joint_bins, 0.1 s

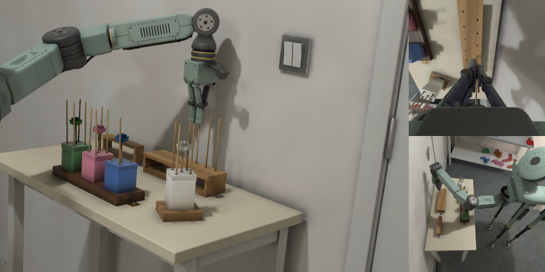R joints -29 108 81 72 75 104 43, 806 -92 182, 0 0 -100, 100 2 0, 3. Torso joints 617. Base. Camera -317 -1263 520, 68 69 -23, 72 -68 8

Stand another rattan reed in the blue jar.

130 132 127 122 126 132 130 0 128 128 128 128
